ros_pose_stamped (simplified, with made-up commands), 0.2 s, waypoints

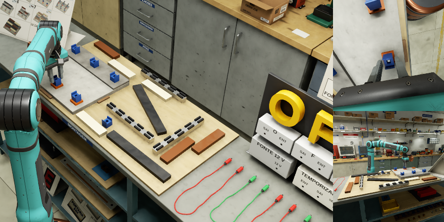R 425 470 932, 0 0 -100, -100 -8 0, 34. Camera -250 -962 2119, 51 55 -66, 77 -64 5
pose: {position: {x: 0.4250, y: 0.4698, z: 0.9323}, orientation: {x: 0.735, y: -0.678, z: 0.000, w: 0.001}}
gripper: {position: 0.0342}

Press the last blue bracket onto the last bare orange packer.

pose: {position: {x: 0.4263, y: 0.4534, z: 0.9679}, orientation: {x: 0.738, y: -0.675, z: 0.000, w: 0.001}}
